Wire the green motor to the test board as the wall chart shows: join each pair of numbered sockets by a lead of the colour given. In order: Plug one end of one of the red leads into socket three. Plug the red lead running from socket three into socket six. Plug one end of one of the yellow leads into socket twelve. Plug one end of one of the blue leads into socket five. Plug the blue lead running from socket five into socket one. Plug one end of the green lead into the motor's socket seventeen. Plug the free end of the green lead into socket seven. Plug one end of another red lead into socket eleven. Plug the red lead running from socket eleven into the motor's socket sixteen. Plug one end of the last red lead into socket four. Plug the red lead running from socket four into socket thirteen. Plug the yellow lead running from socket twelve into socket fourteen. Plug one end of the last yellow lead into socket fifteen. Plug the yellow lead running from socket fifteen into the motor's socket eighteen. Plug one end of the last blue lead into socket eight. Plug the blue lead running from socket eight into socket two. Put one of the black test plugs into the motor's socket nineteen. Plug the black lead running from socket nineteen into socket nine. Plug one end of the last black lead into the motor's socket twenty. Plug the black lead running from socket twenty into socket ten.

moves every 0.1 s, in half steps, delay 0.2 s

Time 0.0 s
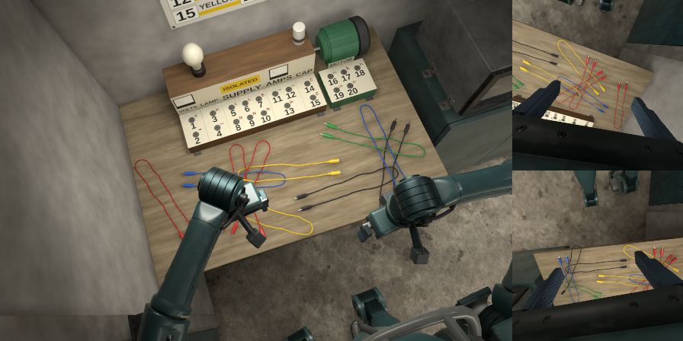C570 R551717298499600500408499460110e622683311 L471710301499600501409500459110e446667231

hold
B501498499
B505494498
B510488496
B515482493
B520476491
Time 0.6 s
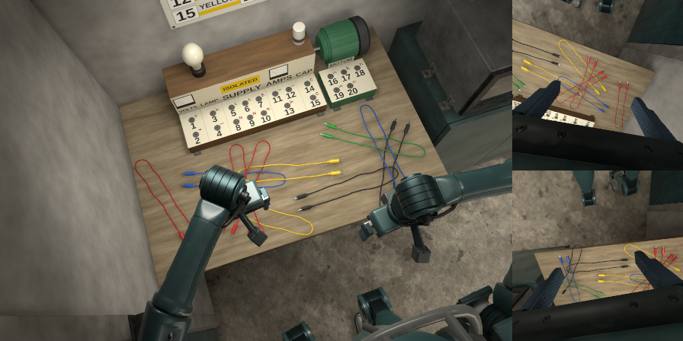C570 R552717299499600500408500460110e623683312 L472709302499600501409500459110e447668233

B523471489
B526468488
B528465487
B530464487
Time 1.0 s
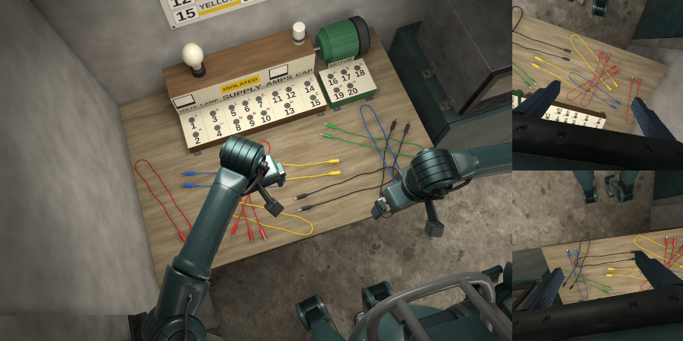C570 R559717309499600500407500462110e631683321 L480710315500600501408500462110e453668246

B530463487
B529464487
B527465487
B525468488
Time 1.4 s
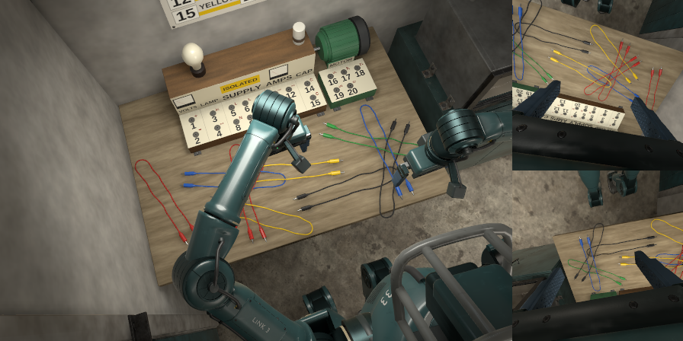C570 R574717329499600500406499466110e644683335 L495710338499600501406500466110e463667267

B522473490
B519478491
B515483493
B510488496
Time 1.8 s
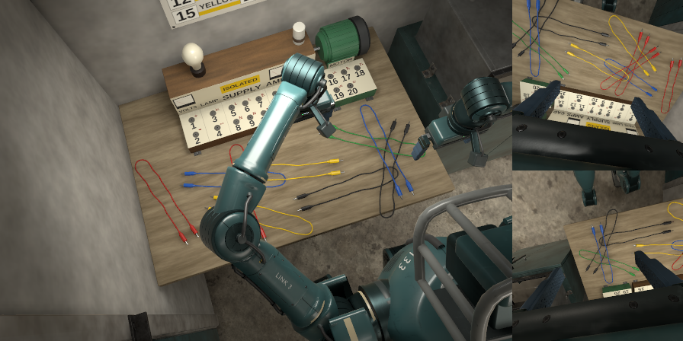C570 R584717341499600500405499469110e656683348 L506710353499600501405500468110e474667286

hold
hold
hold
hold
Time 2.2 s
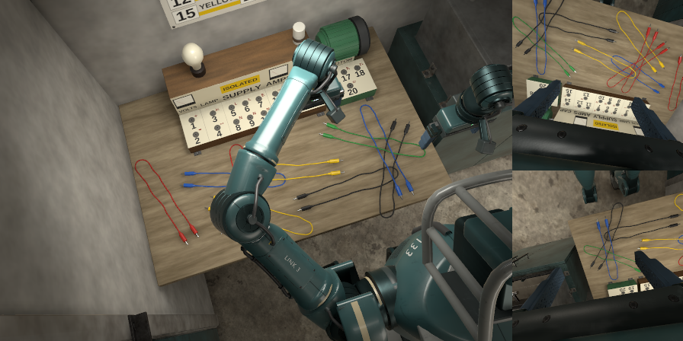C570 R589717347499600500404499471110e661683353 L511710360499600501405500470110e478667293

hold
hold
hold
R490494503503510501460 L497488490504502500500
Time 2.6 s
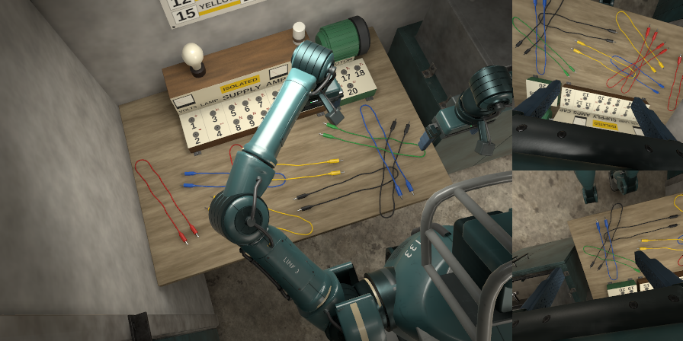C570 R589717347499600500404499471110e661683352 L510710359499600501405500470110e478668293

R481488507504522502460 L494474482513506502500
R474482508507542505460 L489456477535518508500
R474482511509562508460 L483442475556530514500
R474482511511576512460e493466483 L482434473571538519500e443506390
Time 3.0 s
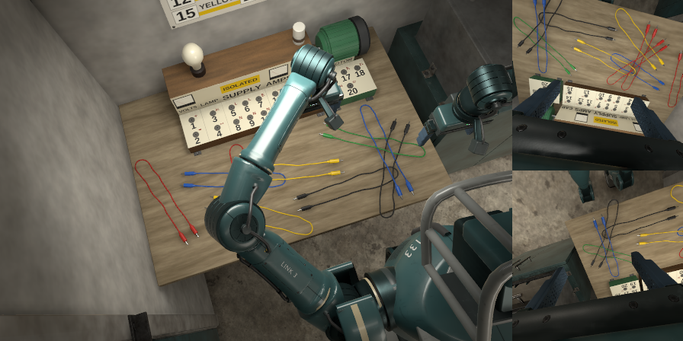C570 R586715348498600502402499481096e660681352 L510706357498600508404501473110e476667290

R477484511511584515460e495464480 L482428473578542527500e443520385
R477484511512586516460e497466479 L483426471580540534500
R477484511509586520460e495470480 L485426470575534537500e447558417
R477484511509586523460e495470480 L487430470567526535500e454562441
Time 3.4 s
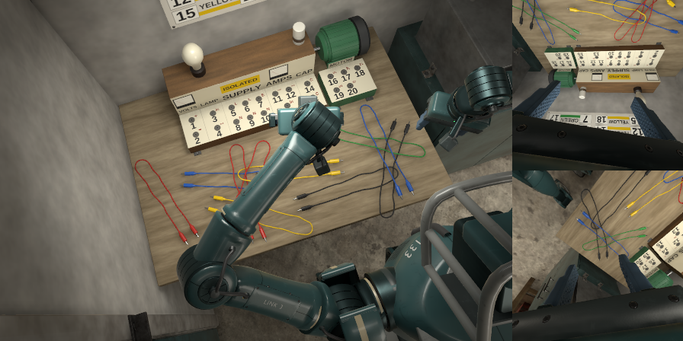C570 R581712350493599512407490536060e658675349 L506692351492581558400491499110e465668268

R478484513508586526460e495470480 L487438473553518532500e464558461
R477484511507586528463e494470478 L491452477533510520500e480536477
R477484511505584529500e493472476 L493470483514504508500
R477484511503584533500e493472476 L497484490
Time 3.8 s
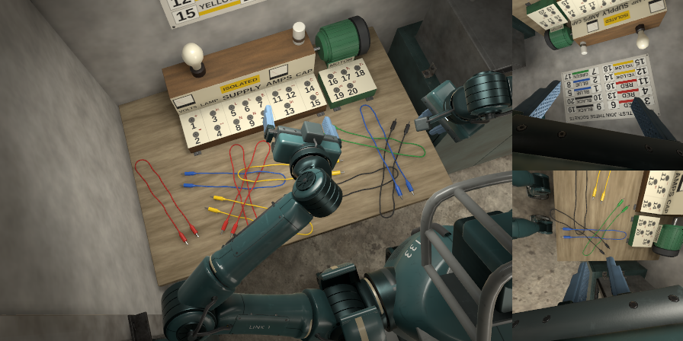C570 R576708352488596523449474582024e657668345 L503678345488545588407464506110e455680254

R477482511502582536500
R477482511501582538500 L500500500500500500500
R477484511501580538500
R477484511501578541500e491474473
